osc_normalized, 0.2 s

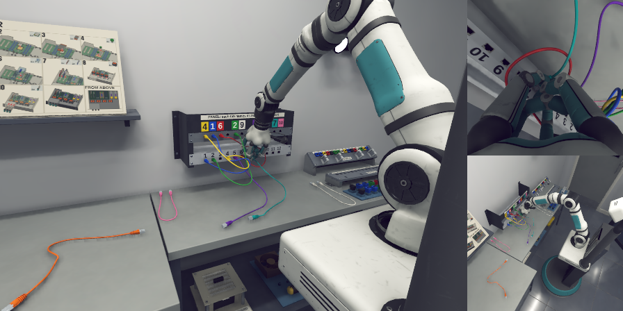R 710 -37 1028, 40 -5 -91, 8 100 -2, 6, tips 0 -1 142, -14 4 115, 8 10 141, -6 18 142, 20 7 90. Base. Camera -144 447 1308, 87 -40 -27, -41 -91 2

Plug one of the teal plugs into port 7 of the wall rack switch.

[-0.030, 0.003, 0.054, 0.005, 0.018, 0.000, 1.00, 0.000, 0.000, 0.000, 0.000, 0.000, 0.000, 0.000, 0.000, 0.000, 0.000, 0.000, 0.000, 0.000, 0.000, 0.000, 0.000, 0.000, 0.000]
